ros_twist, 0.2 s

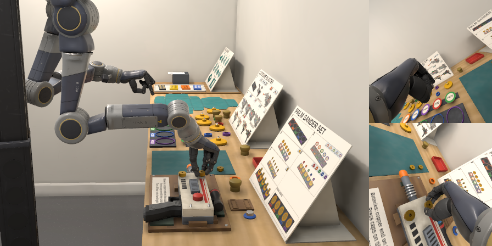R 447 -213 64, 0 0 -100, 91 41 0, 17, tips 15 30 124, 24 62 125, 6 62 125, -10 41 57, -22 41 51. L 409 277 220, 62 -16 -76, -74 20 -65, 0, tips 21 -44 80, 17 -48 124, 6 -44 74, -10 -40 66, -22 -39 59. Base. Camera -38 -1517 614, 30 91 -27, 95 -31 1

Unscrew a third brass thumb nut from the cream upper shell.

right_twist: {linear: {x: 0.003, y: 0.002, z: 0.000}, angular: {x: -0.01, y: -0.01, z: 2.07}}
right_gripper: {position: 0.002}
right_thumb: {thumb_x: 0.000, thumb_y: 0.008, thumb_z: -0.003}
right_index: {index_x: 0.002, index_y: -0.005, index_z: -0.002}
right_middle: {middle_x: 0.000, middle_y: -0.005, middle_z: -0.001}
right_ring: {ring_x: -0.004, ring_y: 0.005, ring_z: -0.004}
right_little: {little_x: 0.000, little_y: 0.000, little_z: 0.000}
left_twist: {linear: {x: 0.000, y: 0.000, z: 0.000}, angular: {x: 0.00, y: 0.00, z: 0.00}}
left_gripper: {position: 0.000}
left_thumb: {thumb_x: 0.000, thumb_y: 0.000, thumb_z: 0.000}
left_index: {index_x: 0.000, index_y: 0.000, index_z: 0.000}
left_middle: {middle_x: 0.000, middle_y: 0.000, middle_z: 0.000}
left_ring: {ring_x: 0.000, ring_y: 0.000, ring_z: 0.000}
left_little: {little_x: 0.000, little_y: 0.000, little_z: 0.000}
cmd_vel: {linear: {x: 0.000, y: 0.000}, angular: {z: 0.00}}
